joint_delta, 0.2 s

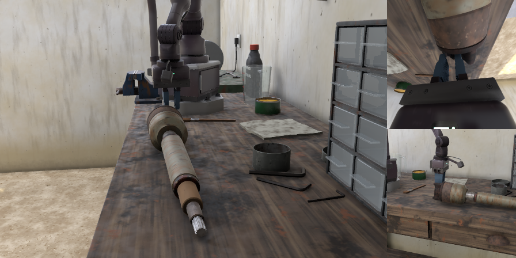R joints 57 48 -19 96 19 44 -29, 135 -406 980, -5 7 -100, -83 -56 0, 16. Camera 626 -1290 1169, -42 87 -25, 90 43 -2

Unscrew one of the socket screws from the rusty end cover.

R395514424523440456596484
